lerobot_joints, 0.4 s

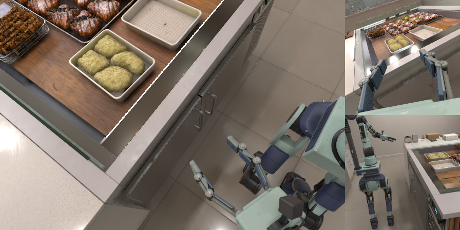R joints -18 18 -32 118 -64 79 -51, 328 -319 1091, -37 -88 -30, -93 38 3, 85. Torso joints 276. Camera 458 -299 1577, -30 -29 -91, -58 81 -7
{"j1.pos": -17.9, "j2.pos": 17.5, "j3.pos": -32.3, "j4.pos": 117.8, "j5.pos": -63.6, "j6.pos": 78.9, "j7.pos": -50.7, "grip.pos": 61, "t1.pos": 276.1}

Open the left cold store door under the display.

{"j1.pos": -13.2, "j2.pos": 18.9, "j3.pos": -32.7, "j4.pos": 129.2, "j5.pos": -64.9, "j6.pos": 63.9, "j7.pos": -40.5, "grip.pos": 38, "t1.pos": 276.1}
